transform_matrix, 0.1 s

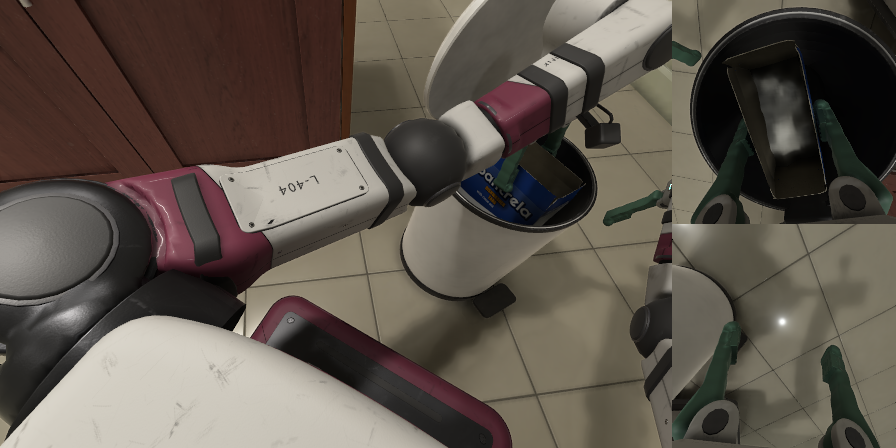R 586 -302 275, 11 -9 -99, -13 -99 8, 100. L 539 -69 347, -7 -20 -98, -85 52 -4, 71. Camera 109 34 720, 44 26 -86, 50 -87 0
right matrix: 0.986 -0.127 0.106 0.586 -0.118 -0.989 -0.090 -0.302 0.116 0.077 -0.990 0.275; gripper: 0.100
left matrix: -0.517 -0.853 -0.075 0.539 -0.829 0.521 -0.203 -0.069 0.212 -0.043 -0.976 0.347; gripper: 0.071

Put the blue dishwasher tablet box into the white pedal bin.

right matrix: 0.986 -0.127 0.107 0.586 -0.117 -0.989 -0.090 -0.302 0.117 0.077 -0.990 0.275
left matrix: -0.510 -0.857 -0.073 0.540 -0.834 0.513 -0.204 -0.066 0.212 -0.043 -0.976 0.343; gripper: 0.069
